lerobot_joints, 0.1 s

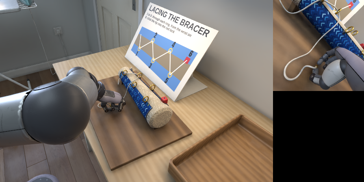R joints 120 49 47 124 57 71 -72, 478 -158 10, 0 0 -100, 90 -44 0, 4, tips 15 29 90, 15 54 92, 6 37 57, -8 35 50. Torso joints 655. Base. Camera 208 -573 509, 52 57 -63, 74 -67 1
{"j1.pos": 120.5, "j2.pos": 48.8, "j3.pos": 47.1, "j4.pos": 124.1, "j5.pos": 56.8, "j6.pos": 70.7, "j7.pos": -71.7, "grip.pos": 5, "thumb_x.pos": 15.0, "thumb_y.pos": 29.1, "thumb_z.pos": 90.4, "index_x.pos": 14.6, "index_y.pos": 53.5, "index_z.pos": 91.8, "middle_x.pos": 5.6, "middle_y.pos": 37.4, "middle_z.pos": 56.6, "ring_x.pos": -8.1, "ring_y.pos": 34.6, "ring_z.pos": 50.4, "t1.pos": 655.1, "forward.pos": 0.0, "left.pos": 0.0, "turn_left.pos": 0.0}

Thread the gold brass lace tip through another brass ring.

{"j1.pos": 119.2, "j2.pos": 49.0, "j3.pos": 48.3, "j4.pos": 123.9, "j5.pos": 56.4, "j6.pos": 71.3, "j7.pos": -71.9, "grip.pos": 5, "thumb_x.pos": 15.1, "thumb_y.pos": 29.2, "thumb_z.pos": 90.4, "index_x.pos": 14.8, "index_y.pos": 54.2, "index_z.pos": 92.3, "middle_x.pos": 5.7, "middle_y.pos": 37.4, "middle_z.pos": 56.2, "ring_x.pos": -8.2, "ring_y.pos": 35.0, "ring_z.pos": 50.1, "t1.pos": 655.6, "forward.pos": 0.0, "left.pos": 0.1, "turn_left.pos": 0.0}
